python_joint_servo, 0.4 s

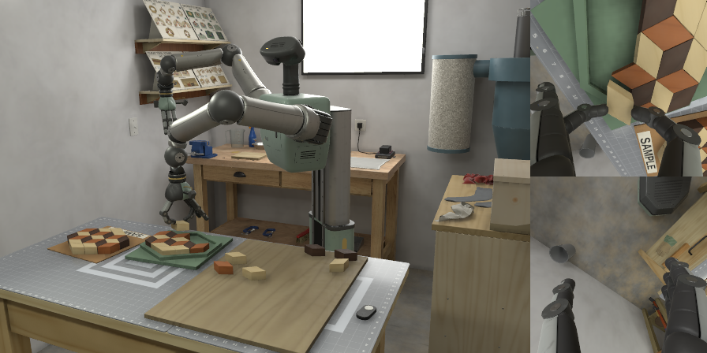R joints -10 137 2 93 -74 45 15, 445 -534 1273, 0 0 -100, 0 100 0, 126, tips 0 -75 145, 23 74 147, 0 74 147, -23 74 147. L joints 108 22 -116 102 -68 12 8, 515 101 1031, 1 1 -100, 94 33 1, 29, tips 0 26 129, 23 -92 138, 0 -21 131, -23 -91 139. Torso joints 836. Base. Camera 749 1695 1570, -32 -92 -23, -94 33 -2
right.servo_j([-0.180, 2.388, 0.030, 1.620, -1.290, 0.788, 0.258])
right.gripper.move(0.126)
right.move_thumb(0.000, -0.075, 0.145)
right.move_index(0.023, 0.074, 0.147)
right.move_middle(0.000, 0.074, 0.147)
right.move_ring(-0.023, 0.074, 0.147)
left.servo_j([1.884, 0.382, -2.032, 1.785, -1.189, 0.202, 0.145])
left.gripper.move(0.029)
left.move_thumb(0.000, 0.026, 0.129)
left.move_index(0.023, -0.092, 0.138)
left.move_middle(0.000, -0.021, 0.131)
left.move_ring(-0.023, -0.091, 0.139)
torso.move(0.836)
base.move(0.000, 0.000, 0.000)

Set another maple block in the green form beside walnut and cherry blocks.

left.servo_j([1.882, 0.385, -2.034, 1.787, -1.188, 0.198, 0.145])
left.gripper.move(0.014)
left.move_thumb(0.000, 0.022, 0.128)
left.move_index(0.023, -0.093, 0.138)
left.move_middle(0.000, -0.015, 0.129)
left.move_ring(-0.023, -0.091, 0.138)
